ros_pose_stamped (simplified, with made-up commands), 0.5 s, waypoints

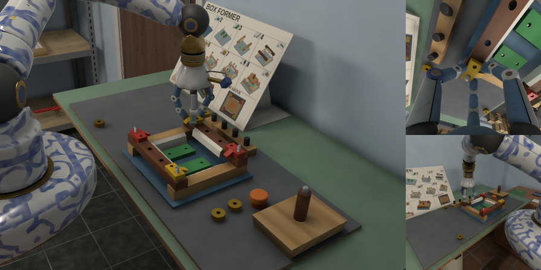R 520 80 89, 4 2 -100, -100 -1 -4, 30, tips 0 -23 147, 19 13 147, -20 12 147. Base. Camera 1 -744 609, 48 71 -51, 84 -54 3
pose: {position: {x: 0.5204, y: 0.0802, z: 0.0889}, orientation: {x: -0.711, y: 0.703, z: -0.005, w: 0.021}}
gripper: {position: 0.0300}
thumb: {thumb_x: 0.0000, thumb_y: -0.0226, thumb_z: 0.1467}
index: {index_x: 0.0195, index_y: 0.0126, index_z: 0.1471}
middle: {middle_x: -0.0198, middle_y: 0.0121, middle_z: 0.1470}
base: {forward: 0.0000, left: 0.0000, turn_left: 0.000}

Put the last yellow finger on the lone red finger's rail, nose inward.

pose: {position: {x: 0.5208, y: 0.0810, z: 0.0859}, orientation: {x: -0.712, y: 0.703, z: -0.005, w: -0.001}}
gripper: {position: 0.0150}
thumb: {thumb_x: 0.0000, thumb_y: -0.0161, thumb_z: 0.1441}
index: {index_x: 0.0176, index_y: 0.0078, index_z: 0.1458}
middle: {middle_x: -0.0181, middle_y: 0.0074, middle_z: 0.1457}
base: {forward: 0.0000, left: -0.0001, turn_left: 0.000}
